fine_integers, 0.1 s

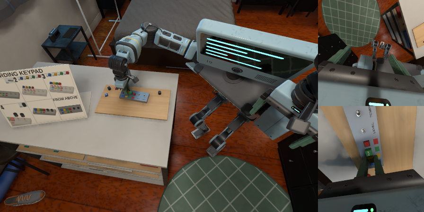R 555 -358 51, 2 0 -100, 74 67 1, 18. L 353 249 373, 0 0 -100, 0 -100 0, 110. Base. Camera 693 236 766, -27 -47 -84, -83 56 -4
55450,-35753,5110,12612,28574,107,1780,35271,24890,37300,31405,-3,31,11000,0,0,0

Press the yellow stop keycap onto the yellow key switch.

55375,-35810,3453,12641,28736,47,29,35456,24798,37279,31413,-4,3,11000,10,14,5
